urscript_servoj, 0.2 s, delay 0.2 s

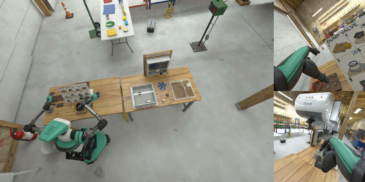R joints 137 60 -91 111 40 -98 100, 598 -323 343, 67 -17 -72, 38 -76 53, 8, tips 18 31 106, 18 64 108, 6 44 74, -9 41 66, -21 39 60. L joints 143 90 -109 130 42 -64 66, 557 357 219, 58 10 -81, -77 -25 -58, 96, tips 15 9 124, 24 -102 126, 6 -102 125, -10 -40 66, -22 -39 59. Torso joints 154. Base. Camera -25 -989 1757, 44 10 -89, 10 -99 -7
servoj([2.3986, 1.0442, -1.5958, 1.9455, 0.6917, -1.7137, 1.7460]) # right
rq_move(233) # right
set_thumb([0.018, 0.031, 0.106]) # right
set_index([0.018, 0.064, 0.108]) # right
set_middle([0.006, 0.044, 0.074]) # right
set_ring([-0.009, 0.041, 0.066]) # right
set_little([-0.021, 0.039, 0.060]) # right
servoj([2.5017, 1.5791, -1.8984, 2.2720, 0.7332, -1.1126, 1.1575]) # left
rq_move(0) # left
set_thumb([0.015, 0.009, 0.124]) # left
set_index([0.024, -0.102, 0.126]) # left
set_middle([0.006, -0.102, 0.125]) # left
set_ring([-0.010, -0.040, 0.066]) # left
set_little([-0.022, -0.039, 0.059]) # left
set_torso([0.154])
set_base([0.000, 0.000, 0.0000])

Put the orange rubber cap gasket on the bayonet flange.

set_thumb([0.017, 0.031, 0.106]) # right
set_index([0.017, 0.063, 0.108]) # right
set_middle([0.006, 0.043, 0.073]) # right
servoj([2.4192, 1.5213, -1.8606, 1.8290, 1.1618, -1.0775, 0.6414]) # left
set_thumb([0.015, 0.008, 0.125]) # left
set_index([0.023, -0.102, 0.125]) # left
set_little([-0.021, -0.039, 0.060]) # left
set_base([0.000, 0.000, 0.0001])
